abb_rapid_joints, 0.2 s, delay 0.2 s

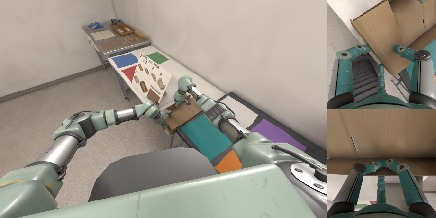R joints 51 17 -40 55 72 -101 -37, 633 -221 840, 13 7 -99, 6 100 7, 0, tips 0 -5 145, 6 3 145, -9 5 145. L joints 61 13 -90 92 -148 69 1, 480 -96 868, 21 -41 -89, 39 -80 46, 59, tips 0 39 146, 32 -19 145, -32 -19 146. Torso joints 471. Base. Head -10 52. Camera 100 -14 1500, 60 -11 -79, -17 -98 0
T_ROB_R: MoveAbsJ [50.6,17.4,-39.6,54.7,71.9,-100.6,-36.5], vmax, fine, tool0;
T_ROB_R: g_MoveTo 0.0;
T_ROB_R: Set_thumb [0.0,-5.3,144.9];
T_ROB_R: Set_index [5.7,2.9,145.4];
T_ROB_R: Set_middle [-9.5,4.8,144.8];
T_ROB_L: MoveAbsJ [60.7,13.0,-90.0,92.4,-147.5,69.1,1.3], vmax, fine, tool0;
T_ROB_L: g_MoveTo 59.2;
T_ROB_L: Set_thumb [0.0,38.6,145.7];
T_ROB_L: Set_index [31.8,-19.0,145.4];
T_ROB_L: Set_middle [-31.6,-19.5,145.7];
Set_torso [471.2];
Set_base [0.0,0.0,0.0];
Set_head [-10.0,52.0];

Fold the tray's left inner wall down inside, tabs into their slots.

T_ROB_R: MoveAbsJ [53.3,14.9,-40.3,48.3,72.0,-101.9,-37.7], vmax, fine, tool0;
T_ROB_R: g_MoveTo 16.7;
T_ROB_R: Set_thumb [0.0,12.6,133.1];
T_ROB_R: Set_index [-18.1,-10.9,125.6];
T_ROB_R: Set_middle [13.4,-7.8,128.0];
T_ROB_L: MoveAbsJ [63.9,9.1,-92.4,87.7,-143.9,74.3,-1.3], vmax, fine, tool0;
T_ROB_L: g_MoveTo 75.1;
T_ROB_L: Set_thumb [0.0,46.3,146.7];
T_ROB_L: Set_index [39.5,-22.9,146.8];
T_ROB_L: Set_middle [-39.4,-23.0,146.8];
Set_base [-0.1,-0.1,0.0];
